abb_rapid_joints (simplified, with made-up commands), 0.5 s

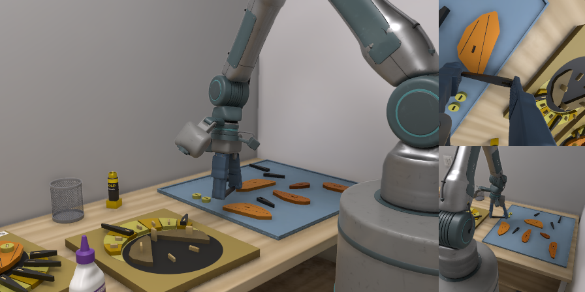R joints -22 35 118 21 30 -32, 445 211 73, -10 15 -98, -57 80 18, 83. Torso joints 281. Base. Camera -566 756 472, 86 -46 -24, -47 -88 0
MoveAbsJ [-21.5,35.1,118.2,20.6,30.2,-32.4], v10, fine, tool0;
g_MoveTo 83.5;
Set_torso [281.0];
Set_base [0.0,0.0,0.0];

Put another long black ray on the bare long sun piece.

MoveAbsJ [-34.2,39.9,107.3,14.8,39.0,-45.4], v300, fine, tool0;
g_MoveTo 75.7;
Set_base [0.0,-0.1,0.0];
